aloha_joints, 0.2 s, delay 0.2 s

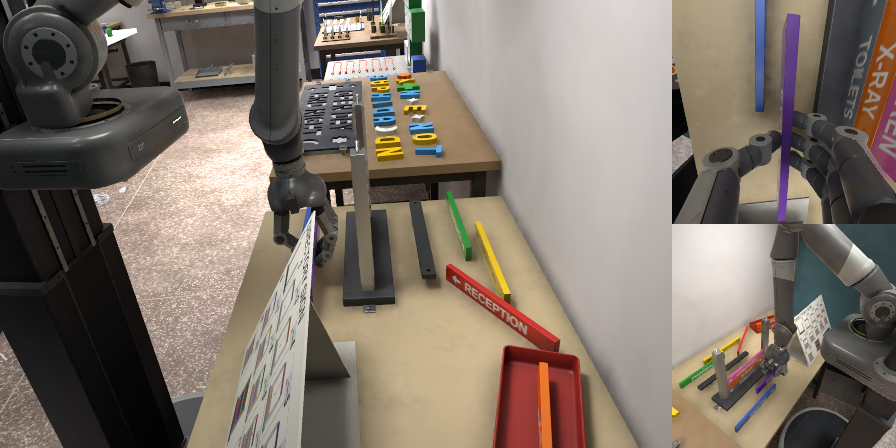R joints -24 49 6 138 29 -17 -1, 357 156 71, 11 2 -99, 98 14 11, 6, tips 0 -14 174, 30 14 178, 0 15 177, -30 15 177. Torso joints 893. Base. Camera 607 -716 623, -19 86 -48, 98 17 -9
[-0.413, 0.863, 0.096, 2.413, 0.508, -0.300, -0.020, 0.04, 0.000, -0.014, 0.174, 0.030, 0.014, 0.178, 0.000, 0.015, 0.177, -0.030, 0.015, 0.177, 0.893, 0.000, 0.000, 0.000]

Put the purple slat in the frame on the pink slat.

[-0.668, 0.531, -0.139, 2.451, 0.497, 0.075, -0.122, 0.00, 0.000, 0.014, 0.158, 0.030, -0.002, 0.171, 0.000, -0.001, 0.171, -0.030, -0.001, 0.171, 0.893, 0.000, 0.000, 0.000]
